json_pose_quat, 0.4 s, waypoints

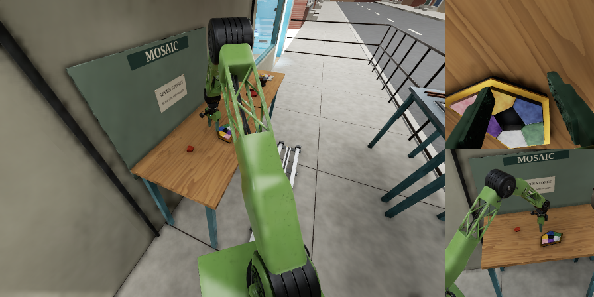R 930 14 918, 0 0 -100, 86 51 0, 65. Base. Head -14 44. Camera 19 175 1610, 70 -17 -70, -24 -97 0
{"arm": {"position": [0.930, 0.014, 0.918], "rotation": [0.002, 0.495, 0.869, 0.000], "gripper": 0.065}, "base": [0.000, 0.000, 0.000], "head": [-0.243, 0.769]}

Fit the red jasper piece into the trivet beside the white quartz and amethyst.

{"arm": {"position": [0.862, 0.127, 0.913], "rotation": [-0.001, 0.689, 0.724, 0.002]}, "head": [-0.244, 0.769]}
